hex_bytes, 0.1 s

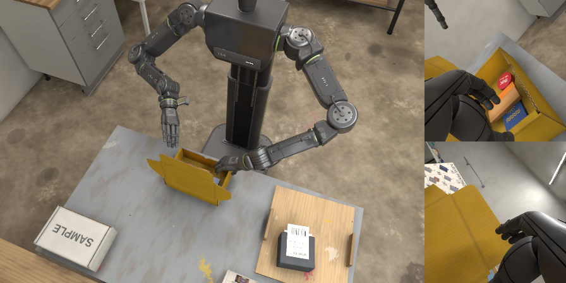R -157 996 622, -11 74 -66, 29 -61 -74, 81, tips 12 -11 103, 18 89 104, 3 89 105, -10 90 102, -24 87 86. L 43 1143 572, -17 98 -8, 93 14 -34, 40, tips 12 -14 104, 17 -66 105, 3 -66 105, -11 -66 102, -23 -68 92. Base. Camera 2109, -1 85 53, 100 1 0

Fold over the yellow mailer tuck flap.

85F8BE8667A27D08B501D80080080080080080080080080080080080080080080081181988C80080080080C800800800800800800800800800800800800800800800800800800
